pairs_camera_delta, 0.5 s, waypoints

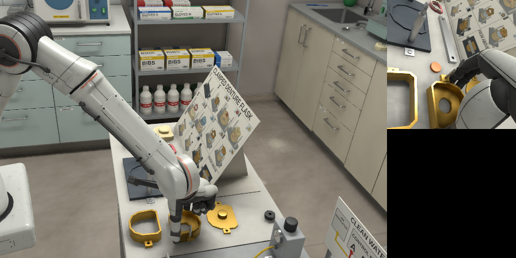R -26 256 1103, -5 86 51, 32 -47 82, 97, tips 21 5 177, 34 123 178, 9 124 178, -14 57 94, -30 56 84. Base. Camera 824, 6 -85 -52

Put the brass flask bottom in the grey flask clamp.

position x=-12 y=-38 z=-21 rotation rx=+0.1 ry=+3.7 rz=+2.4 grip=-18 thumb thumb_x=+2 thumb_y=+46 thumb_z=-5 index index_x=-2 index_y=-22 index_z=-2 middle middle_x=+0 middle_y=-22 middle_z=-4 ring ring_x=+0 ring_y=+0 ring_z=-8 little little_x=+1 little_y=+1 little_z=-6 | base forward=+0 left=+0 turn_left=+0.0
